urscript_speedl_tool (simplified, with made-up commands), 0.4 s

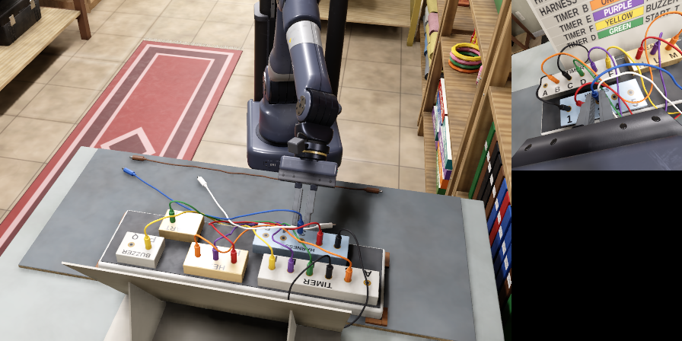R 94 786 789, -14 72 -68, -98 0 20, 11. Base. Camera 1022, 0 64 77, 100 -1 0

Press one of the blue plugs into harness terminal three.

speedl(in_tool([0.000, 0.000, 0.000, 0.00, 0.00, 0.00]), a=5)
rq_move(254)
set_base([0.000, 0.000, 0.000])
